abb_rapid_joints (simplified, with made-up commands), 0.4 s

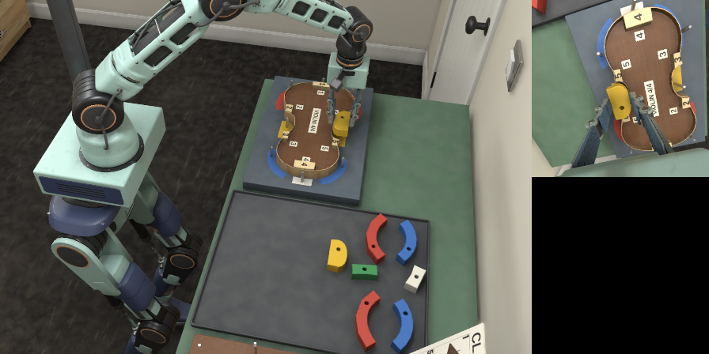R joints -23 45 10 78 -9 57 125, 544 290 113, 0 0 -100, -100 0 0, 40. Torso joints 407. Base. Camera 578 -859 1150, -14 65 -75, 98 20 0
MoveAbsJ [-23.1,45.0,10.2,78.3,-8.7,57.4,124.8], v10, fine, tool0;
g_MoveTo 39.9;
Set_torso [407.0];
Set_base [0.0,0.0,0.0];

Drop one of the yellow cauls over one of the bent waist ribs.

MoveAbsJ [-23.1,45.2,10.2,78.5,-8.7,57.0,124.8], v10, fine, tool0;
g_MoveTo 29.7;
Set_base [-0.2,0.1,0.0];
